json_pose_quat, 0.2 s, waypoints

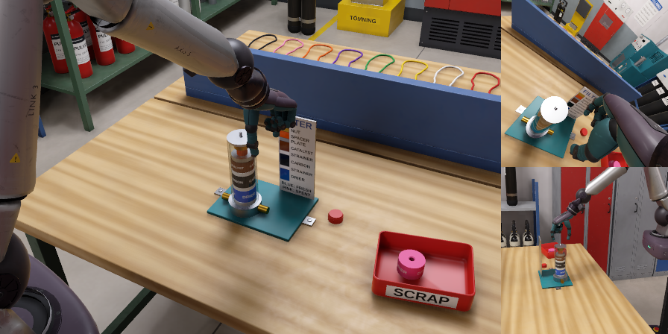R 605 44 209, 0 0 -100, 99 15 0, 40, tips 15 8 124, 15 83 125, 6 44 74, -10 40 65, -21 39 59. Base. Camera -23 -532 762, 58 57 -59, 68 -73 -5
{"arm": {"position": [0.605, 0.044, 0.209], "rotation": [0.003, 0.653, 0.757, -0.001], "gripper": 0.040, "thumb": [0.015, 0.008, 0.124], "index": [0.015, 0.083, 0.125], "middle": [0.006, 0.044, 0.074], "ring": [-0.010, 0.040, 0.065], "little": [-0.021, 0.039, 0.059]}, "base": [0.000, 0.000, 0.000]}

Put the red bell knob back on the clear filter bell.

{"arm": {"position": [0.615, -0.014, 0.173], "rotation": [0.004, 0.655, 0.756, -0.002], "gripper": 0.028, "thumb": [0.015, 0.018, 0.124], "index": [0.015, 0.078, 0.125], "ring": [-0.010, 0.040, 0.066]}, "base": [-0.001, 0.000, 0.000]}
